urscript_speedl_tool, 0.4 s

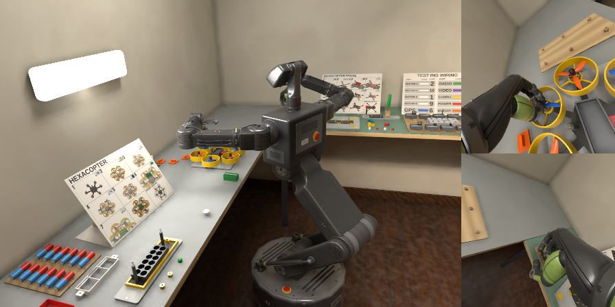R 300 581 2036, -1 100 1, -37 -1 93, 11, tips 17 29 106, 18 65 108, 6 44 74, -10 40 66, -21 39 59. L -200 702 1804, 0 100 5, -7 5 -100, 4, tips 16 -37 124, 24 -56 126, 6 -55 125, -10 -43 56, -22 -42 51. Base. Camera 1590, -3 39 92, 100 8 0

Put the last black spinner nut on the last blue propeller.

speedl(in_tool([0.000, 0.000, 0.000, 0.00, 0.00, 0.00]), a=5) # right
rq_move(227) # right
set_thumb([0.000, 0.000, 0.000]) # right
set_index([0.000, 0.000, 0.000]) # right
set_middle([0.000, 0.000, 0.000]) # right
set_ring([0.000, 0.000, 0.000]) # right
set_little([0.000, 0.000, 0.000]) # right
speedl(in_tool([-0.002, -0.002, 0.000, 0.01, 0.03, 0.42]), a=5) # left
rq_move(255) # left
set_thumb([-0.005, -0.002, 0.000]) # left
set_index([-0.001, 0.004, -0.001]) # left
set_middle([0.000, 0.000, 0.000]) # left
set_ring([0.000, 0.000, 0.000]) # left
set_little([0.000, 0.000, 0.000]) # left
set_base([0.000, 0.000, 0.000])
